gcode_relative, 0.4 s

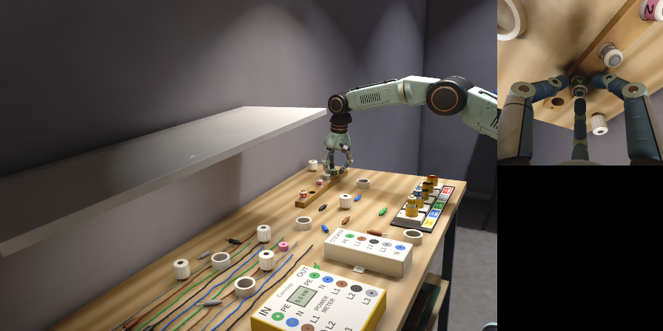R 673 -105 49, 15 -3 -99, 98 16 14, 35, tips 0 -26 146, 22 13 146, -22 13 147. Base. Camera 114 1143 514, 58 -76 -30, -81 -58 -9

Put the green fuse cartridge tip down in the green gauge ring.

G91 G1 X0.0 Y0.0 Z0.0 A0.0 B0.0 C0.0 S21.8
M100 (thumb) 0.0 7.0 0.0
M100 (index) -6.5 -3.4 0.1
M100 (middle) 7.0 -3.3 0.1
